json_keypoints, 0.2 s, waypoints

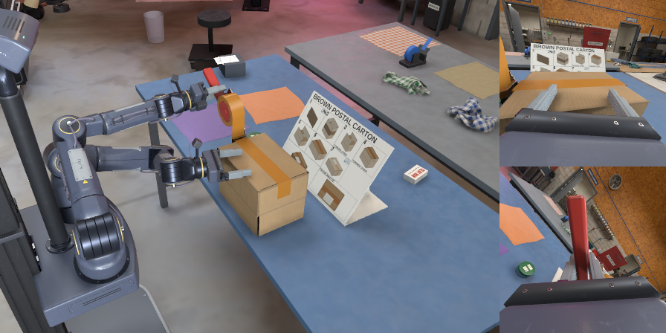R 624 143 299, 100 0 0, 0 -52 85, 22. L 543 -149 204, 96 -26 -4, -26 -97 0, 100. Base. Camera -39 -1156 1083, 41 68 -61, 86 -51 1
{"right": {"points": [504.2, 142.8, 298.9, 624.2, 154.0, 280.9, 624.3, 132.3, 316.6]}, "left": {"points": [426.8, -117.6, 209.1, 527.1, -206.5, 203.8, 558.1, -90.8, 203.7]}, "base": [0.0, 0.0, 0.000]}

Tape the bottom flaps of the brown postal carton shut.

{"right": {"points": [504.7, 140.0, 294.1, 624.7, 145.1, 285.3, 624.7, 135.2, 302.6]}, "left": {"points": [428.3, -118.3, 203.2, 528.4, -207.1, 193.9, 559.3, -91.2, 193.6]}, "base": [-0.1, -0.1, 0.000]}
